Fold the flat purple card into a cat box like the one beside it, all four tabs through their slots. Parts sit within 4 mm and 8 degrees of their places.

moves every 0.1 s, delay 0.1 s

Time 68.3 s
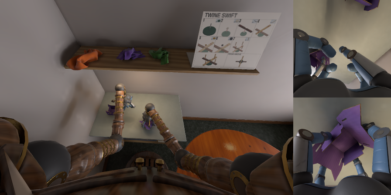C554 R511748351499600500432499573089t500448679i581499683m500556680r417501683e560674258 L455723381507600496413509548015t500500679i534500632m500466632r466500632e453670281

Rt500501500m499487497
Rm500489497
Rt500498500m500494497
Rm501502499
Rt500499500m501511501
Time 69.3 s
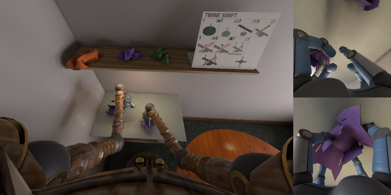C554 R511748351499600500432499573087t500447679i580499683m500554679r417501683e560674258 L455723381507600496413509548015t500500679i534500632m500466632r466500632e453670281

Rm499511500
Rm499511500
Rm500504500
Rm500499500
hold
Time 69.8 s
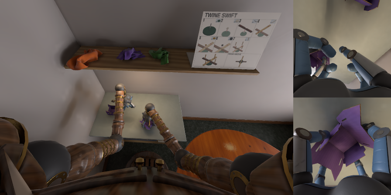C554 R511748351499600500432499573105t500440679i580499683m500565679r417501683e560674258 L455723381507600496413509548015t500500679i534500632m500466632r466500632e453670281

hold
Rm500498500
hold
hold
hold
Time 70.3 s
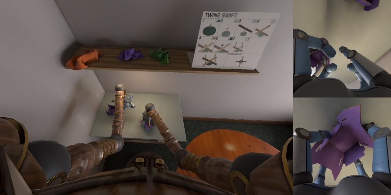C554 R511748351499600500432499573103t500440679i580499683m500563679r417501683e560674258 L455723381507600496413509548015t500500679i534500632m500466632r466500632e453670281

Ri484501500r516499500
hold
Ri484502500r516498500
Ri484501499r516499499
Ri485501498r515499498
Ri485500498r515500498
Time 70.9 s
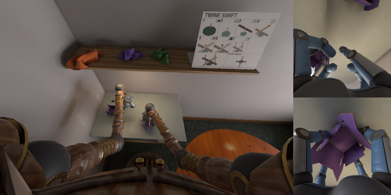C554 R511748351499600500432499573103t500440679i561501683m500563679r437499682e560674258 L455723381507600496413509548015t500500679i534500632m500466632r466500632e453670281

Ri485499497r515501497
Rr515502497
Ri485499497
hold
Rr514500498
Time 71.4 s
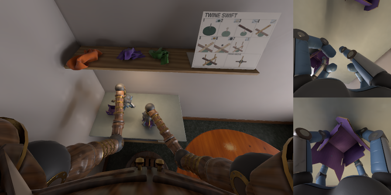C554 R511748351499600500432499573103t500440679i559500682m500563679r440500682e560674258 L455723381507600496413509548015t500500679i534500632m500466632r466500632e453670281

hold
Ri514500500r486500500
Ri516500501m500499500r484500501
hold
Ri516500499r484500499
Ri513500499r488500499
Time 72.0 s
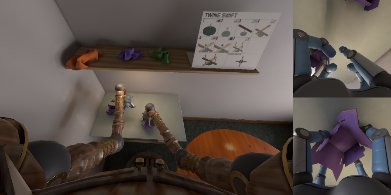C554 R511748351499600500432499573103t500440679i574500683m500563679r425500683e560674258 L455723381507600496413509548015t500500679i534500632m500466632r466500632e453670281

Ri508500499r493500499
Ri502500500
Rr501500500
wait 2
Ri499500500m500497500
Ri498500500
Ri497500501
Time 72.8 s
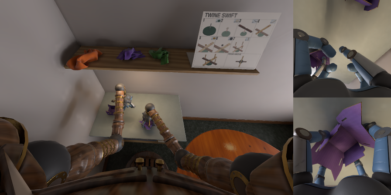C554 R511748351499600500432499573102t500440679i583500682m500562679r416500682e560674258 L455723381507600496413509548015t500500679i534500632m500466632r466500632e453670281

Ri496500501
hold
Ri498500500
Ri501500500
Ri503500499
Ri505500499
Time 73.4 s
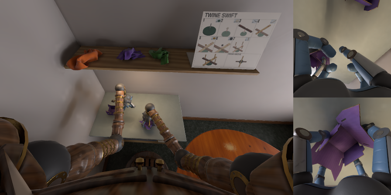C554 R511748351499600500432499573101t500440679i580500683m500561679r416500682e560674258 L455723381507600496413509548015t500500679i534500632m500466632r466500632e453670281

Ri502500499
hold
Ri499500500
Ri494500499r507500499
Ri484500501r516500501
Ri484500500r516500500
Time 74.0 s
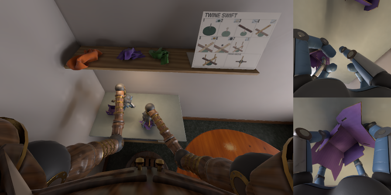C554 R511748351499600500432499573101t500440679i580500681m500561679r419500681e560674258 L455723381507600496413509548015t500500679i534500632m500466632r466500632e453670281

Ri484500500r516500500
Ri485500499r515500499
Ri485500498r515500498
Ri485500498r515499498
Ri485500497r515499497
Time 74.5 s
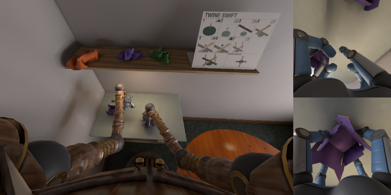C554 R511748351499600500432499573101t500440679i561500681m500561679r438500681e560674258 L455723381507600496413509548015t500500679i534500632m500466632r466500632e453670281

Ri485499497r515499497
Ri485499496r514500496
Rt500501500i486499496r514500497
hold
hold
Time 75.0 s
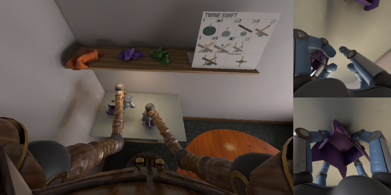C554 R511748351499600500432499573101t500440679i549500679m500560679r450500679e560674258 L455723381507600496413509548015t500500679i534500632m500466632r466500632e453670281

hold
Rt500482500i510500500m500514500r490500500
Rt500480501i515500503m500515501r485500503
Rt500482500i515500502m500515500r485500502
Rt500491501i515500502m500514500r485500502
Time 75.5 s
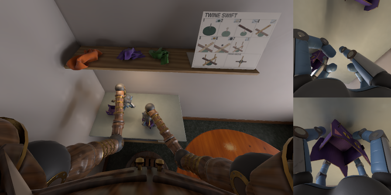C554 R511748351499600500432499573129t500423680i557500680m500572680r442500681e560674258 L455723381507600496413509548015t500500679i534500632m500466632r466500632e453670281

Rt500494502i515500501m500512500r484500501
Ri516500500r484500500
Rt500494501i516500499m500507500r484500499
Rt500492501i516500499m500506501r484500499
Rt500492500i513500499m500506500r487500499
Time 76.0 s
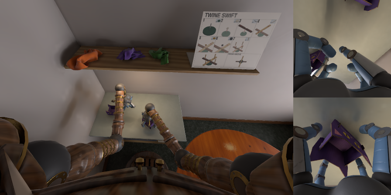C554 R511748351499600500432499573156t500412682i582500681m500587680r417500681e560674258 L455723381507600496413509548015t500500679i534500632m500466632r466500632e453670281

Rt500492500i510500499m500505500r490500499
Rt500492499i508500500m500506500r492500499
Rt500492499r493500499
R500497499t500493499i505500500m500505500
R501484499t500494499i505500500m500505500r495500500
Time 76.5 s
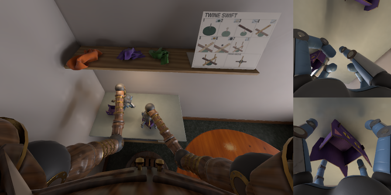C554 R511748351499600500432499573175t500400681i594500680m500595680r405500680e560674258 L455723381507600496413509548015t500500679i534500632m500466632r466500632e453670281

R501469499t500494499i505500500m500505500
R502457497t500495499i505500500m500505500r496500500
R503452493t500495499i505500500m500505500r496500500
R508454484t500495499i505500500m500505500r496500500
R514461473i506500499m500505499r496500500
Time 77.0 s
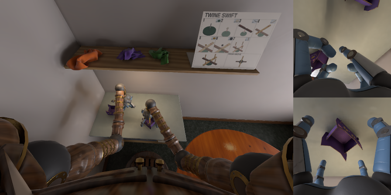C554 R512728349499600501432499573192t500392679i602500680m500603680r398500680e560674257 L455723381508600496413509548015t500500679i534500632m500466632r466500632e453670281

R519472463i506500499m500506499r495500500
R521481458t500501500i505500499r495500499
R519489463r496500499
R514493472
R507497485
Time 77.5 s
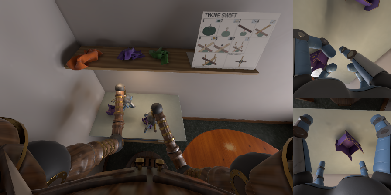C554 R521716331499600501432498573195t500390679i609500679m500610679r391500679e559676239 L455723382508600496413509548015t500500679i534500632m500466632r466500632e453670282

hold
R501500499
hold
hold
hold
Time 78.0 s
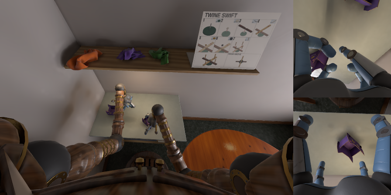C554 R522716328499600500432499573195t500390679i610500679m500610679r391500679e559676235 L455723381507600496413509548015t500500679i534500632m500466632r466500632e453670281

R500499498
R500499498
hold
hold
hold
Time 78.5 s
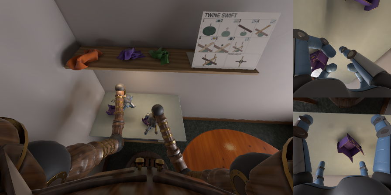C554 R522716328499600500432499573195t500390679i610500679m500610679r391500679e559676235 L455723382507600496413508548015t500500679i534500632m500466632r466500632e453670281

hold
hold
hold
hold
hold
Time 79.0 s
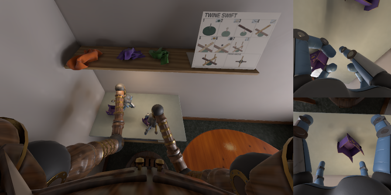C554 R522716328499600500432499573195t500390679i610500679m500610679r391500679e559676235 L455723382507600496413508548015t500500679i534500632m500466632r466500632e453670281

done
